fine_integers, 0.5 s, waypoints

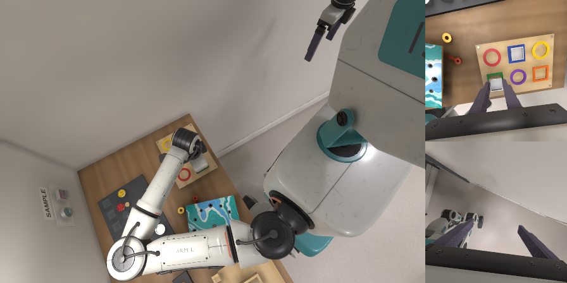R 308 -404 223, 0 0 -100, 0 -100 0, 128. L 366 198 52, 3 -6 -100, 96 -27 5, 35. Base. Camera 122 301 835, 32 -24 -92, -71 -70 -6
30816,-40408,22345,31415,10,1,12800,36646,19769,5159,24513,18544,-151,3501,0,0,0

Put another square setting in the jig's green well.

30813,-40406,22346,31415,10,1,12800,36707,19881,3257,24517,18545,-147,2601,-3,-1,1
